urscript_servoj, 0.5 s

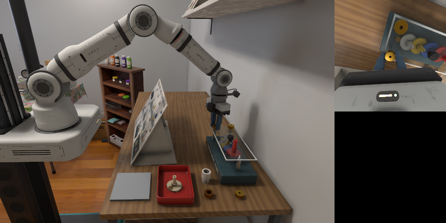R joints -7 53 76 0 51 -15, 708 81 918, -1 0 -100, 37 -93 0, 27. Torso joints 568. Base. Camera 459 -706 1324, 4 92 -39, 100 -4 1
servoj([-0.1228, 0.9320, 1.3225, 0.0020, 0.8925, -0.2556])
rq_move(193)
set_torso([0.568])
set_base([0.000, 0.000, 0.0000])

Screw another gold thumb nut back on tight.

servoj([-0.1206, 0.9291, 1.3276, 0.0063, 0.8883, 0.4132])
rq_move(254)
set_base([0.000, 0.000, -0.0001])
